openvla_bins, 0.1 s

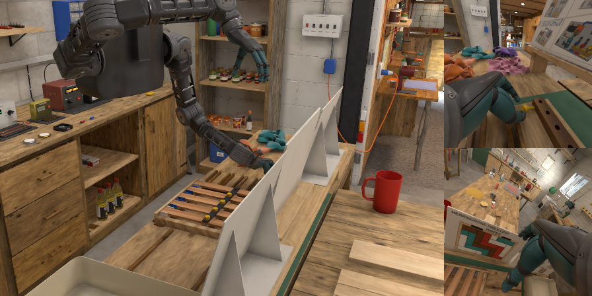R 86 -224 1374, -2 93 35, 77 24 -59, 96, tips 15 -12 123, 21 106 124, 4 106 125, -13 107 122. L 240 136 1959, 58 81 10, -40 39 -83, 13, tips 15 -27 124, 15 -67 125, 6 -43 74, -10 -40 66. Base. Camera 866, 2 -93 -35

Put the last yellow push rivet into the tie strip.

128 128 128 128 128 128 255 128 128 128 128 128 128 128 128 128 128 128 128 129 130 128 128 128 128 34 128 128 128 128 128 128 128 128 128 128 128 128 128 128 128
